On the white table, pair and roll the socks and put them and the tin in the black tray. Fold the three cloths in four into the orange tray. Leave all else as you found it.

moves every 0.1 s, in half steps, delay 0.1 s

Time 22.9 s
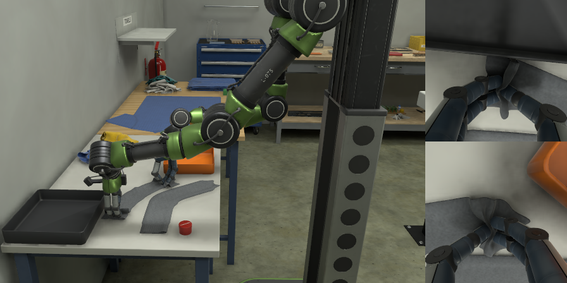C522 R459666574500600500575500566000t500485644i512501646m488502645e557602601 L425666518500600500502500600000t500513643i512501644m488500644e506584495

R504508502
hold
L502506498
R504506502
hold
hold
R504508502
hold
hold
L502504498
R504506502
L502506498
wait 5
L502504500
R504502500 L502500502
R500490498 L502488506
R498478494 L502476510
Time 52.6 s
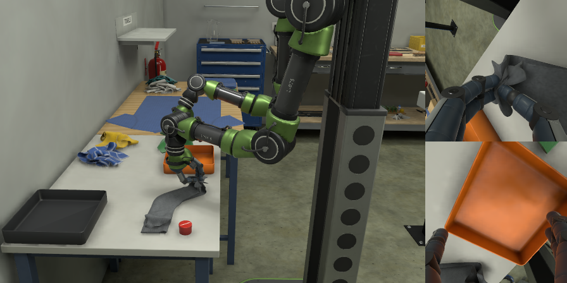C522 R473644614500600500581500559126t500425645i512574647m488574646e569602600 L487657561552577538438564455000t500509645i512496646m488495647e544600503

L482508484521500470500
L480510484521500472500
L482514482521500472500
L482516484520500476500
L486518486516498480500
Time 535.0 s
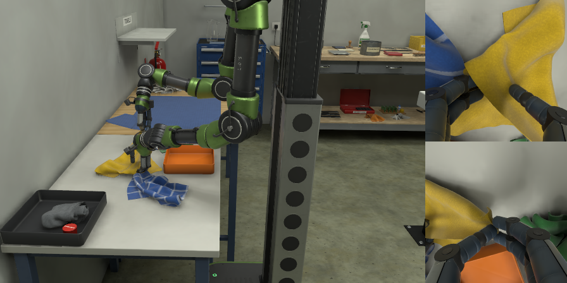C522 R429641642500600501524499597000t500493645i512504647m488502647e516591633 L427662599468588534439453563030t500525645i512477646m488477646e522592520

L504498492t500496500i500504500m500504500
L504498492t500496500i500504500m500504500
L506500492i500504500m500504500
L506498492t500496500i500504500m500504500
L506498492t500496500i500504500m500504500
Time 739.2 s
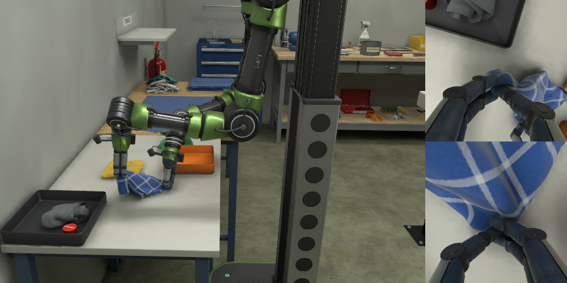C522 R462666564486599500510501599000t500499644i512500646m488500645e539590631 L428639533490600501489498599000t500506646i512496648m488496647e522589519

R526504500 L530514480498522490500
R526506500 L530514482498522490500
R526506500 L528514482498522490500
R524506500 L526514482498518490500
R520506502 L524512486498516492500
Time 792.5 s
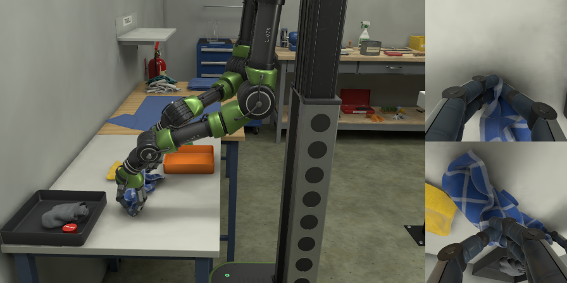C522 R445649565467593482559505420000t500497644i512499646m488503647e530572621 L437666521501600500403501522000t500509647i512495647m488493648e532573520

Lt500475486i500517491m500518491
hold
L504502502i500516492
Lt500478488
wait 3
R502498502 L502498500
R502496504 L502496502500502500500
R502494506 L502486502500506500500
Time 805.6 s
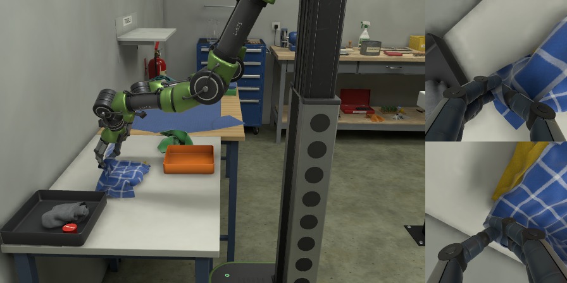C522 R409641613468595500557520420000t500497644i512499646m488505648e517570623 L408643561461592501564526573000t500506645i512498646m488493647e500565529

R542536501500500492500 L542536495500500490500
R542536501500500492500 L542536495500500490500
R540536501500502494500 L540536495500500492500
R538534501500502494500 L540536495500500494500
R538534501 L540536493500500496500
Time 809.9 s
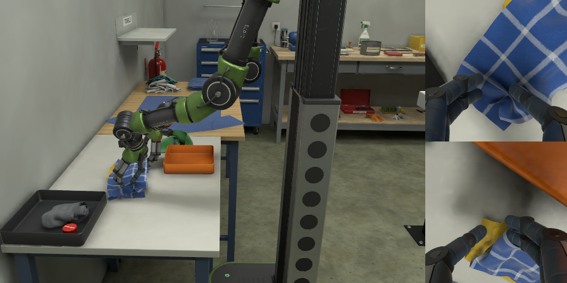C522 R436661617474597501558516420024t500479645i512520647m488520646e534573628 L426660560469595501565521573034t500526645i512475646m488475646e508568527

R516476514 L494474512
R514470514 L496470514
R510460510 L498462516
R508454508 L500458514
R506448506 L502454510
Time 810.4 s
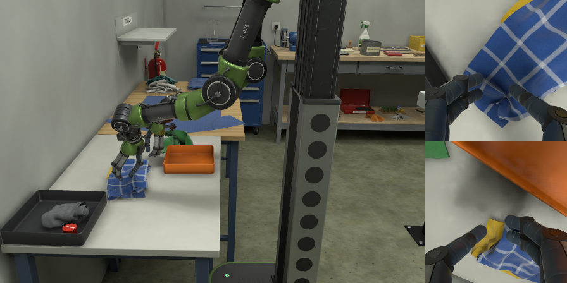C522 R439655619474597500557516420024t500479645i512520647m488520646e539573630 L424654563469595501565521573034t500526645i512475646m488475646e509568528

R506448504 L502454508
R506452502 L504456506
R504458500 L504464504
R502468500 L504474502
R502478500 L502482500
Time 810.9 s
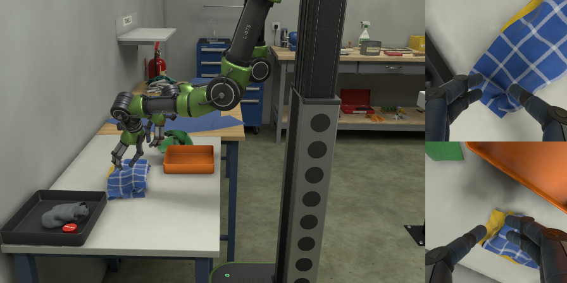C522 R440645620474597500558516420024t500479645i512520647m488520646e543573632 L425645564469595501565521573034t500526645i512475646m488475646e511569527

R502488500
hold
hold
R502498500
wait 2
Rt500496500i500504500m500504500 L502498498
R502498498498504502500 L504496496500498500500
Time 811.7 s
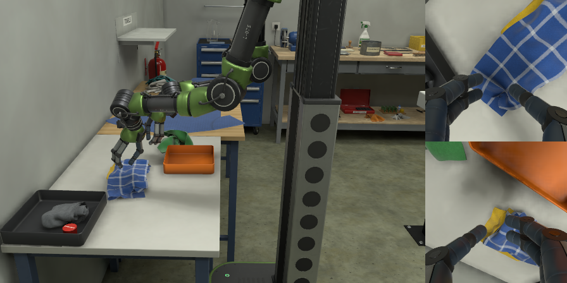C522 R440643620474597501558516420024t500479645i512520647m488520646e544573632 L425643564469595501565521573034t500526645i512475646m488475646e512569527

R502496492496512502500 L508492488500496498500
R504494488492520504500 L512490480502492498500
R504492482490530506500 L514486472502490498500
R506492480488536508500 L515484464504486498500
R506492478486540508500 L517482462504486498500
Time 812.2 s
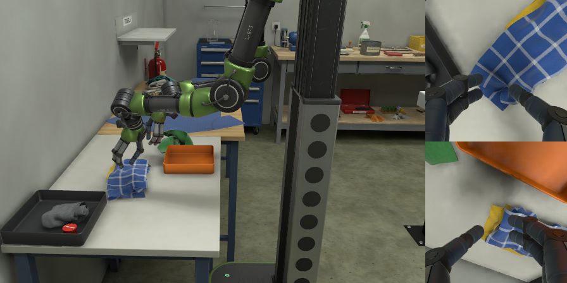C522 R440642618471596499544513411032t500475645i512524647m488524646e543573632 L426641560470595500561519577034t500526645i512475646m488475646e515570525

R508492476484540508500 L519482460504486498500
R506490476484540508500 L519482460504484496500
R506490476486540508500 L519480462504484496500
R506490476486540508500 L519480462504484496500
R508490476486542508500 L519482462504486498500
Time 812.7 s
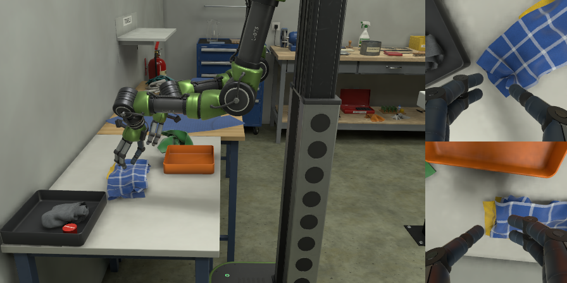C522 R441641613465594499518505402032t500475645i512524647m488524646e541573631 L430638552472596500554515583034t500526645i512475646m488475646e520571523

R508490476484542508500 L517482460504486498500
R506490478484540508500 L519482460504486498500
R506492476484540508500 L519482462502484498500
R506492476484540506500 L521484464502484498500
R508494474482540504500 L525486466502484496500
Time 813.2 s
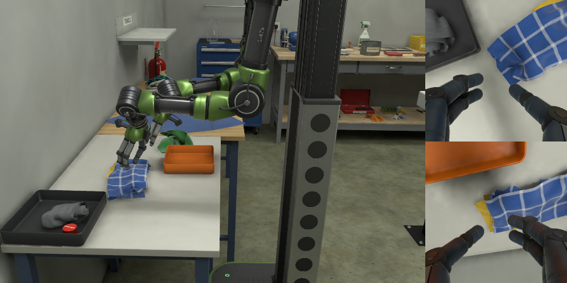C522 R442639607458591500485493401032t500475645i512524647m488524646e538573630 L434634543474597500543512589034t500526645i512475646m488475646e527572521

R506494474482540504500 L529488466504484496500
R506496474480540504500 L533490467504484496500
R506496474480540504500 L533492469504484496500
R508498474478540504500 L534492471504484496500
R506498474478540504500 L534492471502484496500
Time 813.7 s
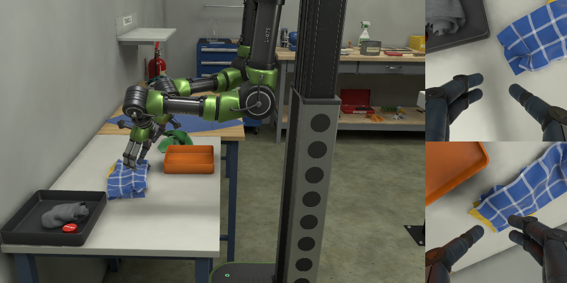C522 R442638602455589500457478412032t500475645i512524647m488524646e535573628 L440632536477597500533508594034t500526645i512475646m488475646e534573520

R506498474478540504500 L536492471502484496500
R506496472480540504500 L535492469502482496500
R506496472480540504500 L535494469504482496500
R506496472478538502500 L533492469504482496500
R506498474478538502500 L536494471504484496500
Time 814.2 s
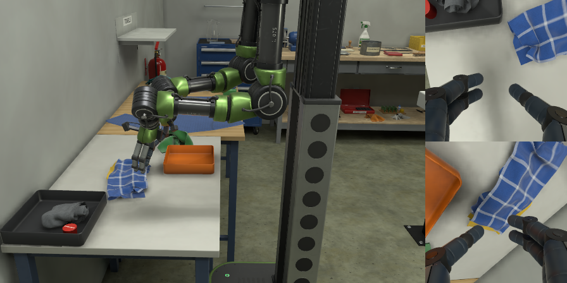C522 R443638596452588500436466431032t500475645i512524647m488524646e533573627 L447631531480598500522505597034t500526645i512475646m488475646e540573520

R506498474478540504500 L534492471502484496500
R506496474480540502500 L534494473502484496500
R506496472480540502500 L532492475502484496500
R506496472478540498500 L530494480502486496500
R506498472478540498500 L526494484502486496500
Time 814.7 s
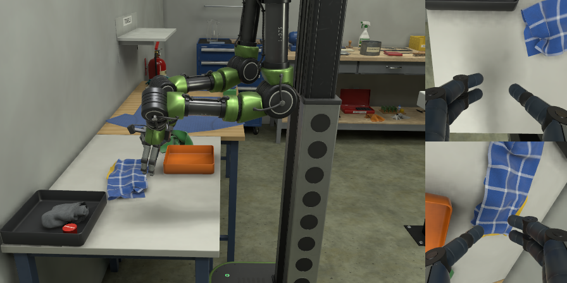C522 R444637590451587501421456458032t500475645i512524647m488524646e532572626 L454629525483598500510502599034t500526645i512475646m488475646e546572521

R504498472480540496500 L524496488502486496500
R504500472480540494500 L524498490502488496500
R504500472480540494500 L522498490502488496500
R504500472478540494500 L522498490502488496500
R504498470480540494500 L522496490502486498500
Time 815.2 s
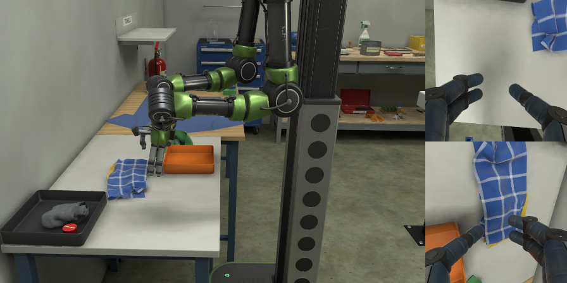C522 R445637584454589503411455490032t500475645i512524647m488524646e529572625 L458629522486599500501500600034t500526645i512475646m488475646e550572523

R504498470480540494500 L524496490500486498500
R504498470480540492500 L524496490500486498500
R504498472478540494500 L524498490502488496500
R504498472478540494500 L522498490502488496500
R504498472480540494500 L520496490502488496500
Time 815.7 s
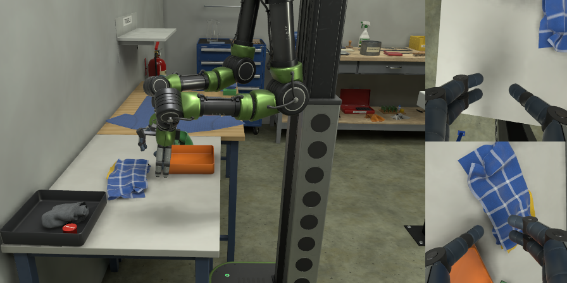C522 R445637578459591502412460524032t500475645i512524647m488524646e527572624 L463628519488599500491499600034t500526645i512475646m488475646e555571524

R504498472482540492500 L520496492500488498500
R504498472484540490500 L518496494500488498500
R504500470486540488500 L516498494500490498500
R502500470488540488500 L510498496502490498500
R502500470490540486500 L508498496502492498500
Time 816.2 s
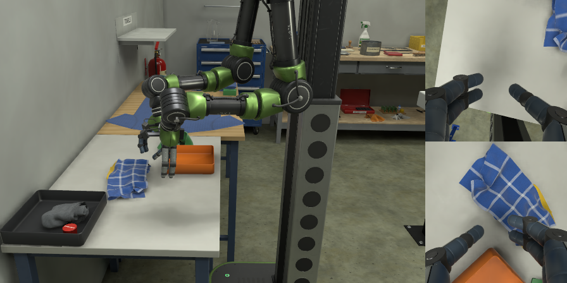C522 R446637571467594503423471556032t500475645i512524647m488524646e525571622 L467628517490600500482499598034t500526645i512475646m488475646e558570526

R502500472490540484500 L506500498500492498500
R502498470490540484500 L506500498500492498500
R502500472490540484500 L506500500500492498500
R502498472492542484500 L506498500500492498500
R502500472492542484500 L506498500500492498500
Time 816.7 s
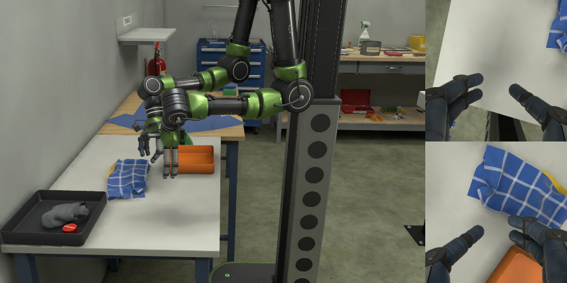C522 R446638565478597505438482577032t500475645i512524647m488524646e521571620 L467628517492600500477498597034t500526645i512475646m488475646e558570527

R502500472492540482500 L506498500500492500500
R502500472490540482500 L506500498502492500500
R502498472490540484500 L506500498502492500500
R502500472492540484500 L506498498500492498500
R504500474492536486500 L506498500500492498500
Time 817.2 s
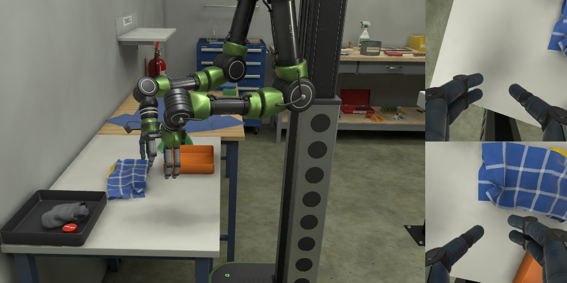C522 R446638559492600503463494593032t500475645i512524647m488524646e518570618 L468628516492600500471498596034t500526645i512475646m488475646e560570527

R502500478494530488500 L504498500500494498500
R502498486496522492500
R502498492496514496500 L502498500500498500500
R502498498498506498500
hold
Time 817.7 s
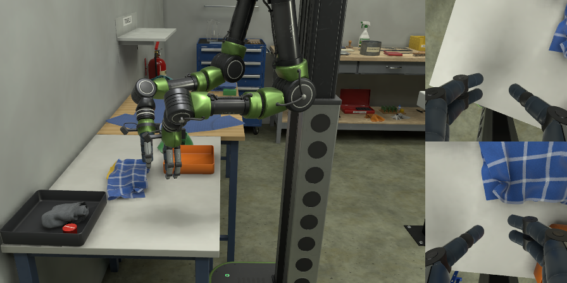C522 R446638555500600500480500598032t500475645i512524647m488524646e516569616 L469628516494600500468498595034t500526645i512475646m488475646e560570527

hold
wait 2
B504500500
B514500500
R500500500 B528500500
B538500500
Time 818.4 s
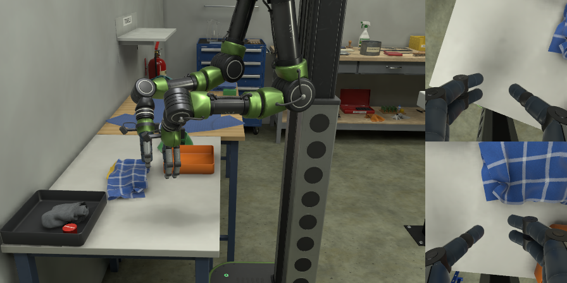C522 R444637555499600500480500598032t500475645i512524647m488524646e510569617 L466627516493600500468498595034t500526645i512475646m488475646e554570528

B540500499
B534500499
B522500500
hold
hold
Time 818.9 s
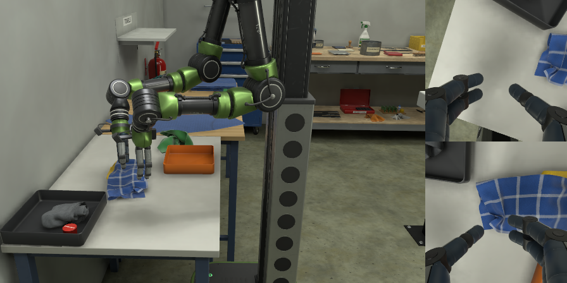C522 R424639555501600500481500598032t500475645i512524647m488524646e496569617 L446629517494600500468498595034t500526645i512475646m488475646e540570528

L518494502
hold
hold
hold
hold
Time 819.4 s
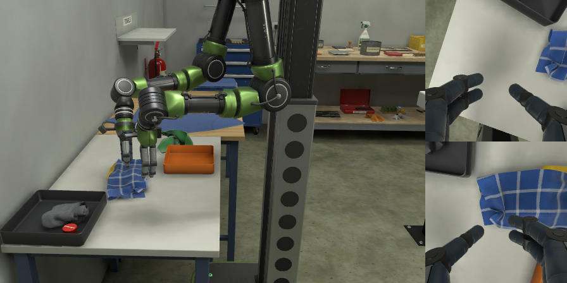C522 R427638555500600500480500598032t500475645i512524647m488524646e496569617 L450628517493600500468498595034t500526645i512475646m488475646e540570528

hold
hold
hold
hold
hold
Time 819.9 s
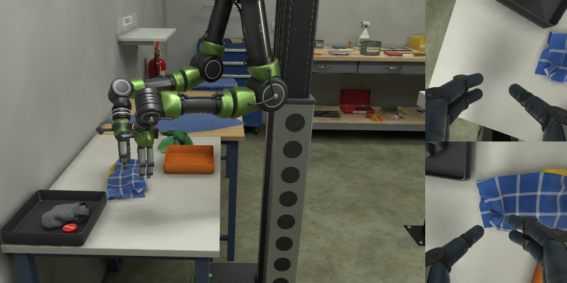C522 R427638555500600500480500598032t500475645i512524647m488524646e496569617 L449628517493600500468498595034t500526645i512475646m488475646e540569528

hold
R500508502e500508500 L500508500e500508500
R504522502e500522500 L502522502e500522500
R506540502e500538500 L504540502e500538500
R504554500e498548498 L504554502e500548500
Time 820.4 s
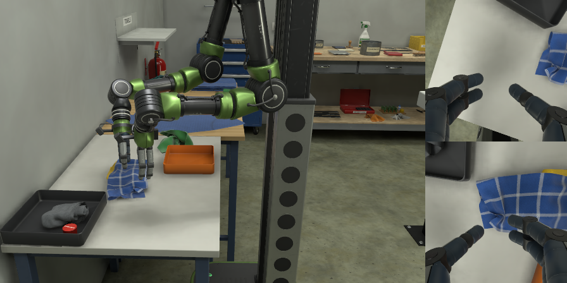C522 R426639555500600500480500598032t500475645i512524647m488524646e496570617 L449629517493600500468498595034t500526645i512475646m488475646e540571528

R502560500e498552498 L504560500e500552500
R500558500e498552498 L502558500e500554500
R500552502e500554500 L500550500e500554500
R502538502e502554502 L500538502e500552500
L502520502
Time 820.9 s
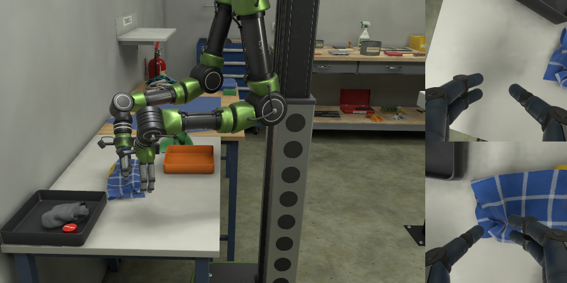C522 R426651555500600500480500598032t500475645i512524647m488524646e496581617 L449642517493600500468498595034t500526645i512475646m488475646e540581528

hold
R502500500
hold
hold
hold
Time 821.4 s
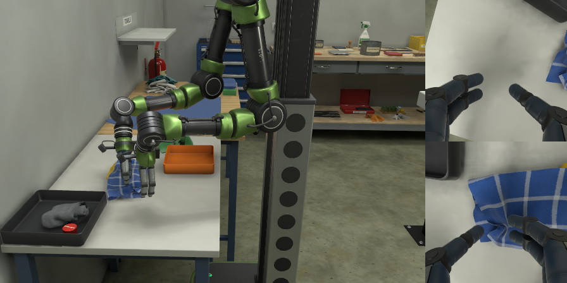C522 R427654555500600500480500598032t500475645i512524647m488524646e496585617 L449644517493600500468498595034t500526645i512475646m488475646e540586528

R502502502
R502504500
R504512498
R504520496
R506530496502500500500
R504534496
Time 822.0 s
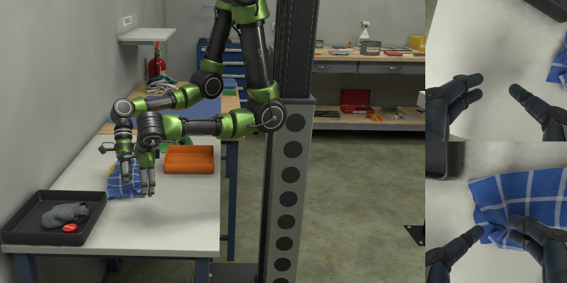C522 R427656555500600500480500598032t500475645i512524647m488524646e496585616 L449644517493600500468498595034t500526645i512475646m488475646e540586528

R504534498
R502528500
R500522502
R500518504
R500512504
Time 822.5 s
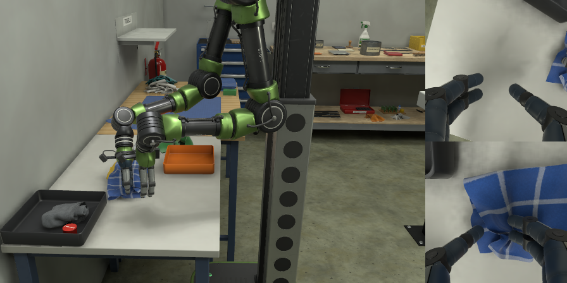C522 R427663554500600501480499598032t500475645i512524647m488524646e494584615 L449644517493600500468498595034t500526645i512475646m488475646e540586528

R502508502
hold
hold
Rm500500501
hold
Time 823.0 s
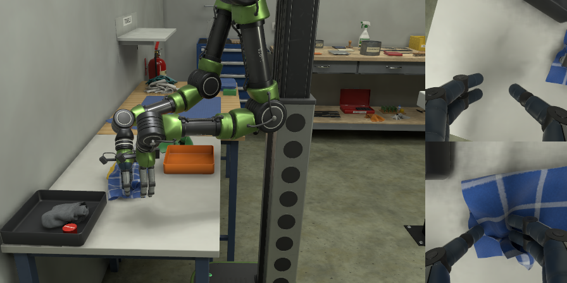C522 R427665554500600501480499598032t500475645i512524647m488524646e494584615 L449644517493600500468498595034t500526645i512475646m488475646e540586528

hold
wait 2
R502502502
R502504502
R502506502
R502506502m500500499
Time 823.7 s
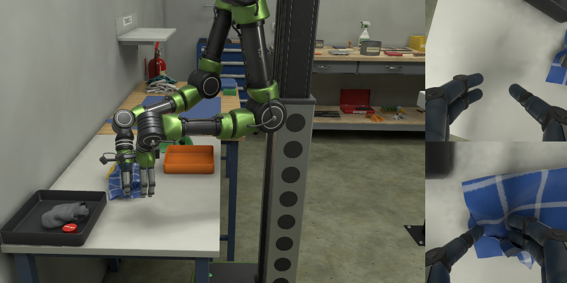C522 R427665554500600501480499598032t500475645i512524647m488524647e494584615 L449644517493600500468498595034t500526645i512475646m488475646e540586528

R502506500
hold
hold
R502504502
Rm500500501
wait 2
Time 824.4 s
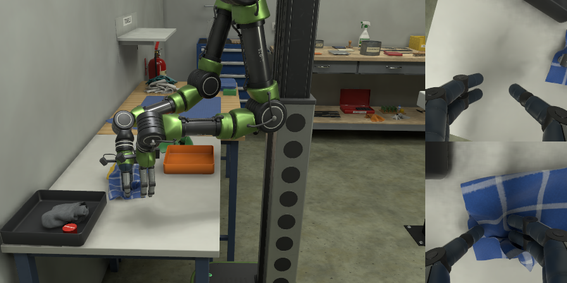C522 R427666554500600501481499598032t500475645i512524647m488524646e494584615 L449644517493600500468498595034t500526645i512475646m488475646e540586528

hold
Rt500504500i500495500m500496500
hold
Rt500504500
Rt500504500i500495500m500496500
R502506500t500504500i500495500
Rt500504500i500495500m500497501
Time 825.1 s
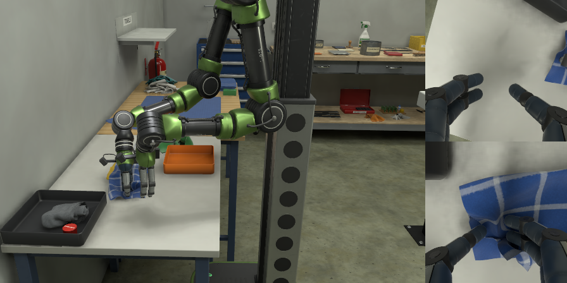C522 R427666554500600501481499598024t500479645i512519646m488520646e493584615 L449644517493600500468498595034t500526645i512475646m488475646e540586528

R502504502t500504500i500495500m500497501
Rt500504500i500495500m500496501
R504506502t500505500i500495500m500496500
Rt500505500i500495500m500495500
Rt500505500i500495500m500495500
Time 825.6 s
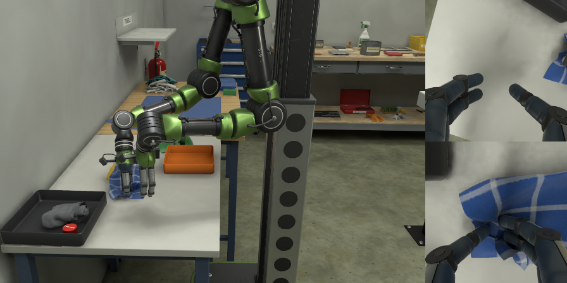C522 R427666554500600501481499598014t500484646i512513647m488517646e493584615 L449644517493600500468498595034t500526645i512475646m488475646e540586528

R504504502t500505500i500495500
Rt500506500i500494500m500495500
Rt500506500i500494500m500495500
Rt500502499i500494499m500495500
Ri500497499m500495500
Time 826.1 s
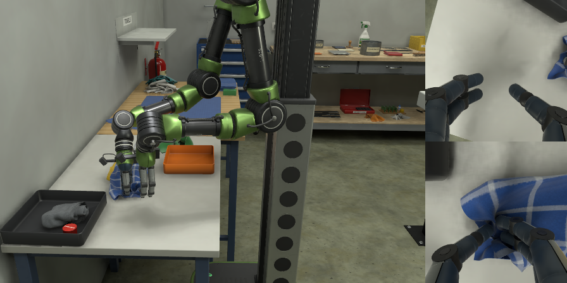C522 R427665554500600501481499598005t500488647i512508648m488512647e493584615 L449644517493600500468498595034t500526645i512475646m488475646e540586528

Rm500494500
Rm500494500
Rt500504499i500496499m500497499
Rt500513495i500490496m500492496
Rt500520490i500485493m500487493
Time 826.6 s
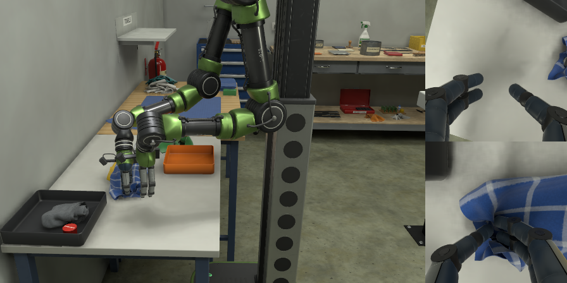C522 R427666555500600501481499598000t500488646i512505647m488507646e493584615 L449644517493600500468498595034t500526645i512475646m488475646e540586528

Rt500521489i500483492m500486493
hold
Ri500484492
hold
R504504502
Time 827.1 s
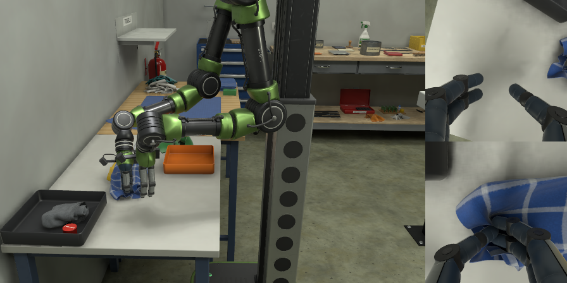C522 R427666554500600501481499598000t500494643i512504646m488500643e493584615 L449644517493600500468498595034t500526645i512475646m488475646e540586528

R504506502
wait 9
R502504502
R502500502
R502494504
R502486508
R500474510
R500466512
R500464512
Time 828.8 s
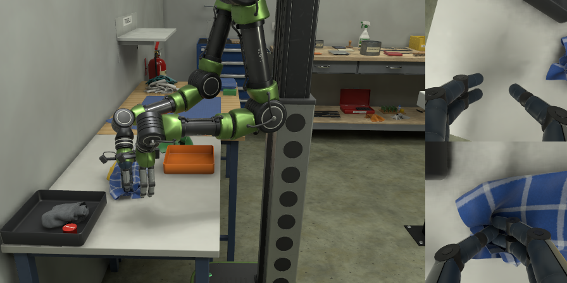C522 R427663556500600501480499598000t500495643i512504646m488500643e495585616 L449644517493600500468498595034t500526645i512475646m488475646e540586528

R500464512
R500468510
R500472510
R500480508
R500486504
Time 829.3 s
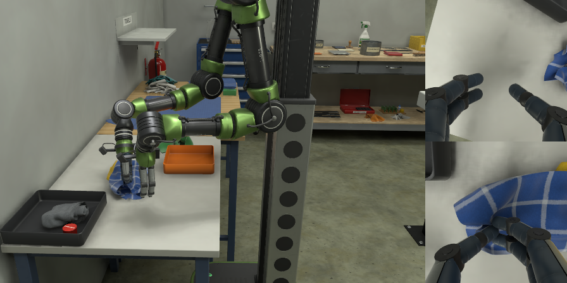C522 R426656558500600501481499598000t500495643i512504646m488500643e497585618 L449644517493600500468498595034t500526645i512475646m488475646e540586528

hold
hold
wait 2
R502496504
R500494508498502500500
R500486516494504500500
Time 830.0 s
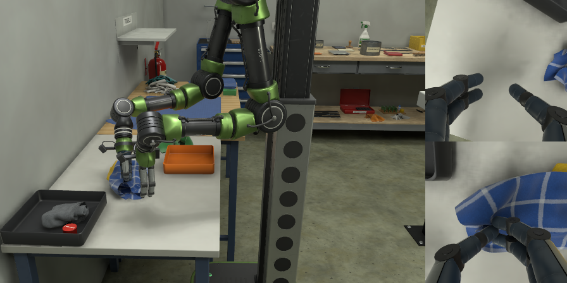C522 R426655558500600501480499598000t500495643i512504646m488500643e497585618 L449644517493600500468498595034t500526645i512475646m488475646e540586528

R498478524490506500500
R499470532486506500500
R499468538484506500500
R497466542484508500500
R497470544484508500500
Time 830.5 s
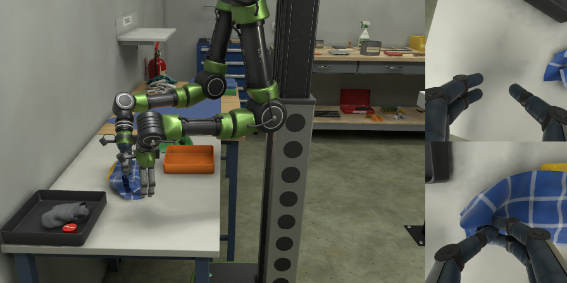C522 R425651563500600494484506599000t500495643i512504646m488500643e500587621 L449644517493600500468498595034t500526645i512475646m488475646e540586528

R495472546484508498500
R495476548484508498500
R495476550482508498500
R497480550482508500500
R497490550480508498500
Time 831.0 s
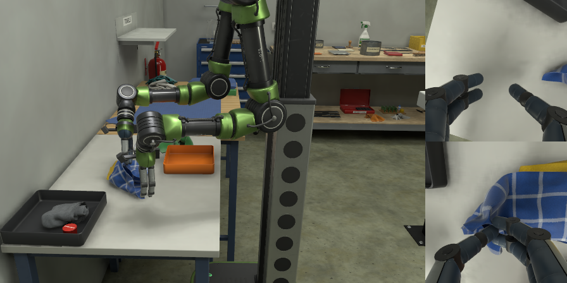C522 R424645572500598481490519598000t500495643i512504646m488500643e505588626 L449644517493600500468498595034t500526645i512475646m488475646e540586528

R495500550480508498500
R495510550478508498500
R495516550478508498500
R497520548478506498500
R497522546480506498500
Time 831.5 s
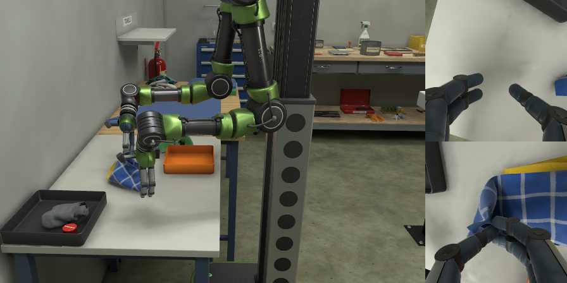C522 R423645582499594466496534594000t500495643i512504646m488500643e508588629 L449644517493600500468498595034t500526645i512475646m488475646e540586528

R497528544480506498500
R497530540480504498500
R497530536482504498500
R499528532484504498500
R500522524488504500500
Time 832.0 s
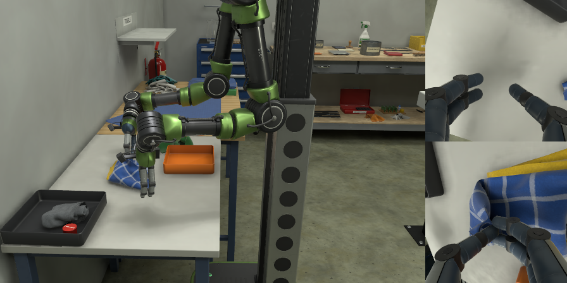C522 R422651592499587451500549587000t500495643i512504646m488500643e505588631 L449644517493600500468498595034t500526645i512475646m488475646e540586528

R500514516
hold
hold
hold
hold
hold
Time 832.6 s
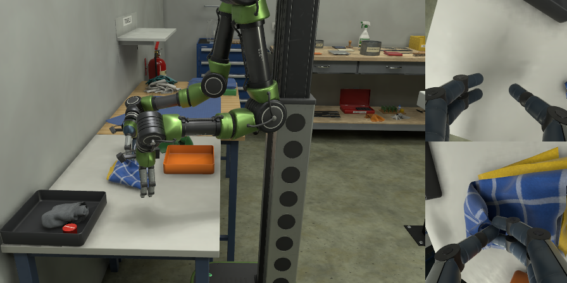C522 R421654594498585447501553585000t500495643i512504646m488500643e504588632 L449644517493600500468498595034t500526645i512475646m488475646e540586528

R502500502498500500500
R502502504
R500508510494500498500
R498514516492500498500
R496518522490498498500
R496520524490498500500
